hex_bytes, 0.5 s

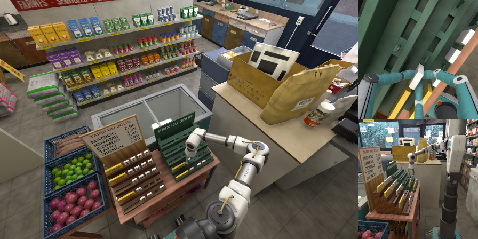R 68 1077 500, -5 100 4, 51 6 -86, 10, tips 0 -13 200, 8 7 201, -9 7 201. Base. Camera 1185, 0 76 65, 100 0 0

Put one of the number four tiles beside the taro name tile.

7FB806898800800800FFF800800800800800800800800800800800800
